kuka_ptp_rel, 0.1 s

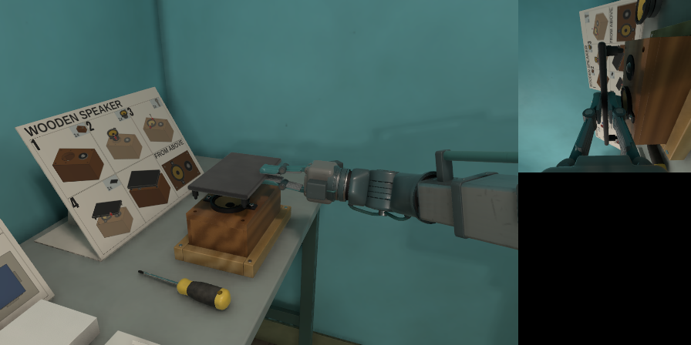R joints 43 73 73 51 107 -46 -24, 685 -378 156, 100 1 -1, -1 0 -100, 9. Torso joints 620. Base. Camera 438 286 466, 34 -85 -40, -93 -37 -1

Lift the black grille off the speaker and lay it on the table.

PTP_REL {A1 0.65, A2 0.73, A3 1.5, A4 1.6, A5 -1.77, A6 -0.14, A7 1.61}
GRIP(0.0)
